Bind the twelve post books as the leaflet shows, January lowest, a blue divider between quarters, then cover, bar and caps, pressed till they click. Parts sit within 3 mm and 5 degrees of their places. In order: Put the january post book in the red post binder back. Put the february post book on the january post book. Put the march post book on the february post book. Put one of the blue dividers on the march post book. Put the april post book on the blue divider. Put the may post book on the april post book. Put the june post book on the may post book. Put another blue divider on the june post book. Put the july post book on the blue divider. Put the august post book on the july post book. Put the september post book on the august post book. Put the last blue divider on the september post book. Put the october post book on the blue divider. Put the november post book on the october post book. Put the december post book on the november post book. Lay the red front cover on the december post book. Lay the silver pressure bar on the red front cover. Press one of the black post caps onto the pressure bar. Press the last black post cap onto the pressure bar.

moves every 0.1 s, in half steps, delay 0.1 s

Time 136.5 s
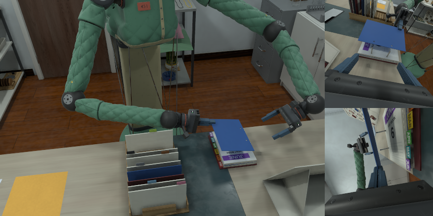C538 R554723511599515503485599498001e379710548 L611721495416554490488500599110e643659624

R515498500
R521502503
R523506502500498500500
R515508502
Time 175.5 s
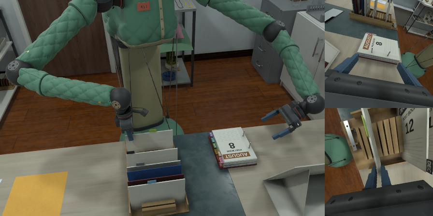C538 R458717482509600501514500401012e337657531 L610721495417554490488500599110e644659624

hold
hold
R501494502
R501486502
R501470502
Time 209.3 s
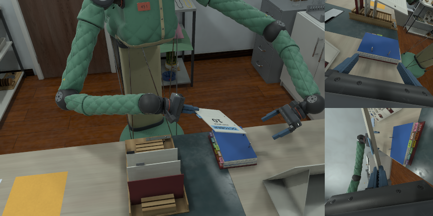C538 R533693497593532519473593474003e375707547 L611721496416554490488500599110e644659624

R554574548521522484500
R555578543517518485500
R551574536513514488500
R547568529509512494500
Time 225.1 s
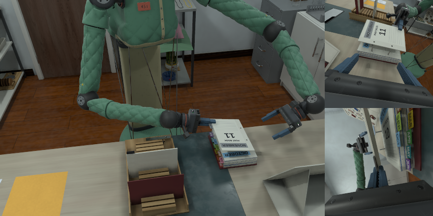C538 R555723511599515503485599498003e390727571 L611721495416554490488500599110e643659624

hold
hold
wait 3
R506496500499500498500
R515498500
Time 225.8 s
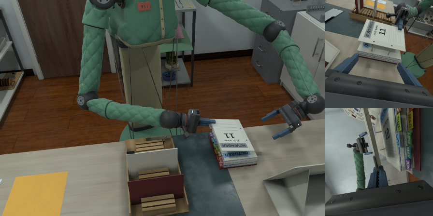C538 R554723511599515503485599498003e390726571 L611721495416554490488500599110e643659624

R521502503
R521504503
R515508502
R504510501
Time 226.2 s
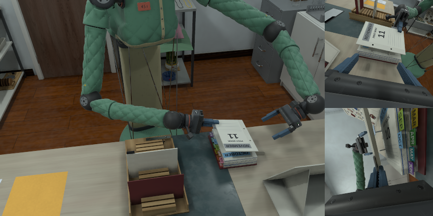C538 R559725511599515504485599498003e394727571 L611721495416554490488500599110e643659624

R498512501
R496512501
R497518503
R499524502
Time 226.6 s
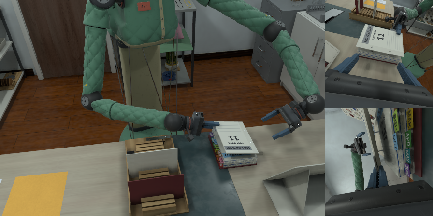C538 R559728511599515503485599498003e395728572 L611721495416554490488500599110e643659624

R498520501
R498510501
hold
hold
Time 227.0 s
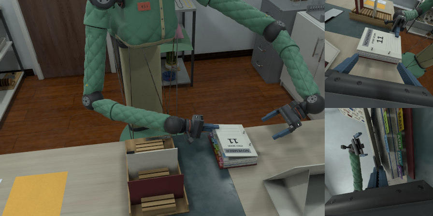C538 R559732511599515503485599498003e396729573 L611721495416554490488500599110e643659624

hold
R498496501500500500515
hold
hold
hold
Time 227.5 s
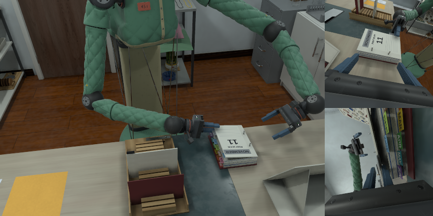C538 R559732511599515503485599498018e396729573 L611721495416554490488500599110e643659624

R492498502
R480498501
R463496499e479494499
R450496499e468494502
R444492498e463492501
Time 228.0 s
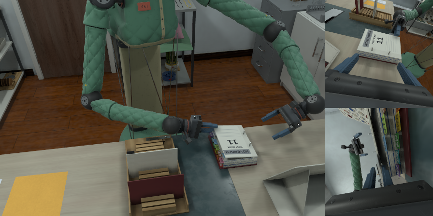C538 R556732511599515503485599498018e393728574 L611721495416554490488500599110e643659624

R450484497e468492498
R451466486496498501500
R446446477493492504500
R438430469486486510500
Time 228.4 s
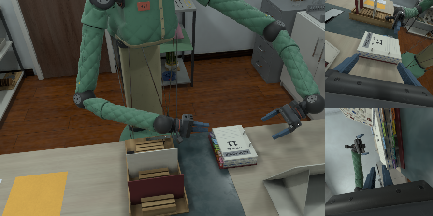C538 R546729510599516504484599497018e383726574 L611721496416554490488500599110e643659624

R436428469481480515500
R435432472477476516500
R440438475476474519500
R446450477476472519500
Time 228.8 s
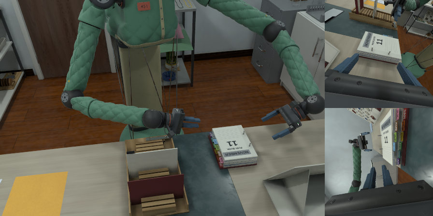C538 R533715503596526513477596483018e372715561 L611721495416554490488500599110e643659624

R450452476476472519500
R453458477476474519500
R453458477474474519500
R453464477474474519500
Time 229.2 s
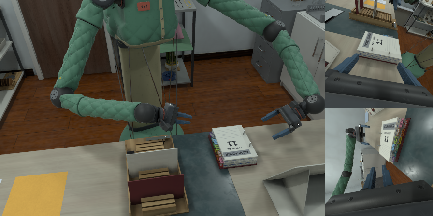C538 R523706498588541525470587462018e366703547 L611721495416554490488500599110e643659624

R453466479476474519500
R455466477476474519500
R455466477476472519500
R454468475476472521500
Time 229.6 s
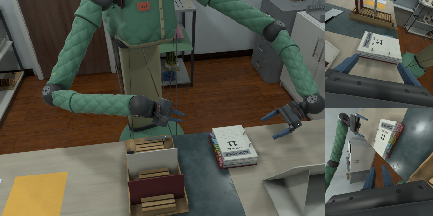C538 R514699494576557531468574442018e363692537 L611721495416554490488500599110e643659624

R455470477476474521500
R454470475474476519500
R452472473474474519500
R451472471476474519500
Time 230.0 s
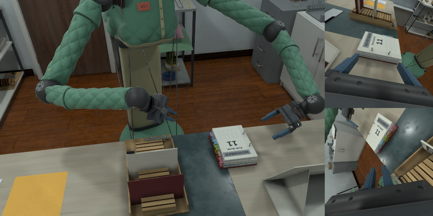C538 R505694488561573532471558424018e362681529 L611721495416554490488500599110e643659624

R451472470476474519500
R451474470474474519500
R448474468474474519500
R445476465475474521500
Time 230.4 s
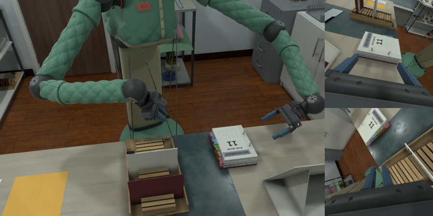C538 R495689482545585528480540411018e360671523 L611721495416554490488500599110e644659624

R442476459476474521500
R442482459476474519500
R434484453474474519500
R428490447474474519500
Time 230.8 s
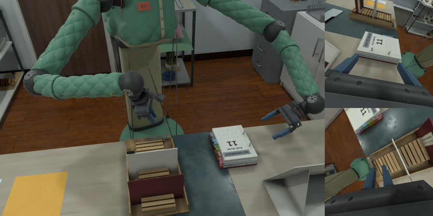C538 R484685473528594519493522403018e358662519 L611721495416554490488500599110e644659624

R422500438476474519500e483462492
R424516437479478516500
R433532443483484513500
R447540456488490509500
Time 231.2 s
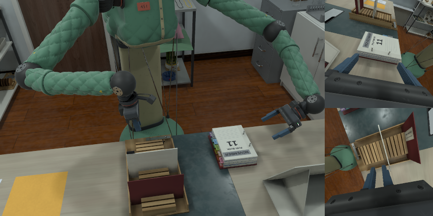C538 R469685461514599506509505401018e352654519 L611721495416554490488500599110e644659624

R466538472493494506500
R481528484
R490518492
hold
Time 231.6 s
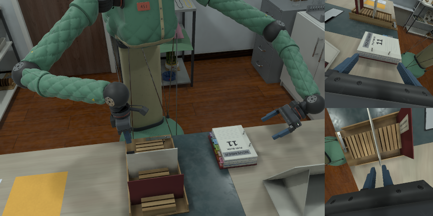C538 R461694454509600502514500401018e349654520 L610721495417554490488500599110e644659624

R498500501
hold
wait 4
R501496504
hold
